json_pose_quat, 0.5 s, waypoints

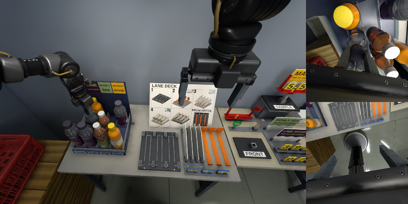R 370 -113 537, 0 0 -100, 0 -100 0, 110. L 591 375 201, 0 0 -100, -51 -86 0, 34. Camera 130 4 782, 68 3 -73, 5 -100 0
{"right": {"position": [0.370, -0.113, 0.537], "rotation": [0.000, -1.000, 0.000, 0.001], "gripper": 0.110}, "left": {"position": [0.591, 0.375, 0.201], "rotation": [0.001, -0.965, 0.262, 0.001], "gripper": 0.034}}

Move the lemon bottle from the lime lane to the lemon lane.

{"right": {"position": [0.369, -0.113, 0.537]}, "left": {"position": [0.586, 0.393, 0.278], "rotation": [0.002, -0.907, 0.422, 0.000], "gripper": 0.027}}
